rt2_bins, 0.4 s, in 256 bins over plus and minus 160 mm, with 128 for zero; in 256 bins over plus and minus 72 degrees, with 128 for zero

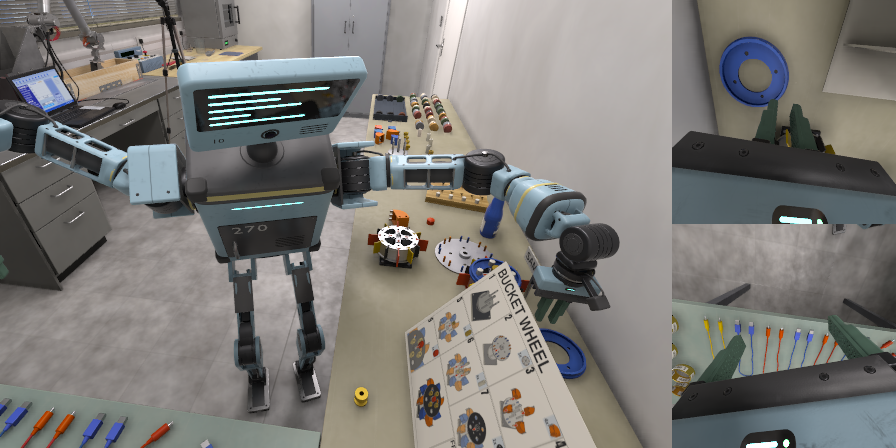R 274 -577 240, 0 0 -100, 0 100 0, 110. L 521 576 117, 0 0 -100, -43 -90 0, 18. Base. Camera 902 -30 708, -79 22 -57, 25 97 3

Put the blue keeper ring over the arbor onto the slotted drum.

0 128 128 128 128 128 128 0 128 128 92 128 128 128 214 128 128 128
